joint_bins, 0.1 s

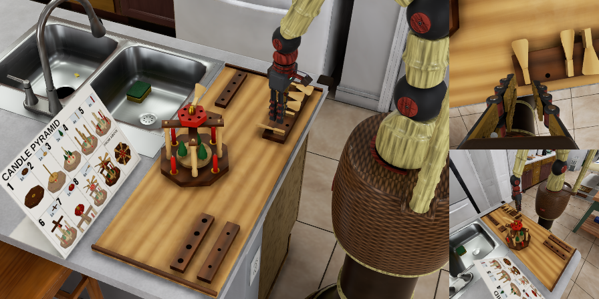R joints 24 6 45 106 2 23 -13, 422 -169 117, 1 1 -100, -22 -98 -1, 26. Torso joints 424. Base. Camera 94 1247 1385, 24 -67 -70, -94 -34 0

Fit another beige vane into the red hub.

129 130 131 127 129 123 118 51 128 128 128 128
